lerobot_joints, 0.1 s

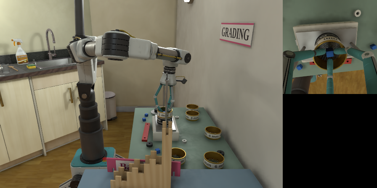R joints 112 58 -117 101 -83 84 -14, 481 -291 121, -11 -8 -99, -58 -81 13, 22, tips 0 -18 199, 16 9 199, -14 9 198. Torso joints 301. Base. Camera 355 -1303 569, 0 95 -33, 100 -1 -2
{"j1.pos": 111.8, "j2.pos": 57.7, "j3.pos": -117.1, "j4.pos": 100.8, "j5.pos": -82.8, "j6.pos": 84.2, "j7.pos": -14.3, "grip.pos": 13, "thumb_x.pos": 0.0, "thumb_y.pos": -18.4, "thumb_z.pos": 198.8, "index_x.pos": 15.7, "index_y.pos": 8.6, "index_z.pos": 199.0, "middle_x.pos": -13.7, "middle_y.pos": 8.6, "middle_z.pos": 198.1, "t1.pos": 300.9, "forward.pos": 0.0, "left.pos": 0.0, "turn_left.pos": 0.0}

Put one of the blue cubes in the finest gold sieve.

{"j1.pos": 112.0, "j2.pos": 57.7, "j3.pos": -117.0, "j4.pos": 100.7, "j5.pos": -82.6, "j6.pos": 84.5, "j7.pos": -14.3, "grip.pos": 14, "thumb_x.pos": 0.0, "thumb_y.pos": -18.7, "thumb_z.pos": 198.8, "index_x.pos": 17.7, "index_y.pos": 9.6, "index_z.pos": 199.0, "middle_x.pos": -15.8, "middle_y.pos": 9.5, "middle_z.pos": 198.1, "t1.pos": 300.9, "forward.pos": 0.0, "left.pos": 0.2, "turn_left.pos": 0.0}
